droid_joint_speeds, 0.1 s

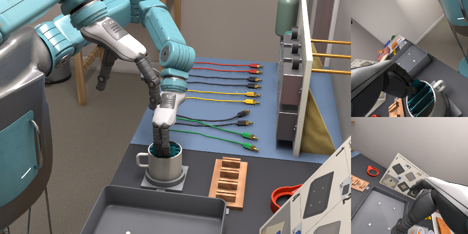R joints 140 6 -83 91 91 -97 85, 459 44 363, 0 0 -100, 100 0 0, 96, tips 15 -12 123, 21 106 124, 4 106 125. L joints -27 101 32 127 117 -44 -40, 408 255 104, 3 -5 -100, -34 94 -6, 2, tips 15 -39 125, 21 -56 125, 3 -55 126. Torso joints 212. Base. Camera 935 -632 788, -42 76 -50, 87 49 0

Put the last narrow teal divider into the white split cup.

[0.00, -0.01, 0.00, -0.01, 0.00, 0.00, -0.01, 0.00, 0.000, 0.000, 0.000, 0.000, 0.000, 0.000, 0.000, 0.000, 0.000, 0.27, 0.09, 0.03, 0.03, -0.07, -0.26, 0.42, 0.86, 0.000, 0.053, 0.000, 0.001, -0.057, 0.001, 0.000, -0.052, 0.001, 0.000, 0.000, 0.000, 0.00]
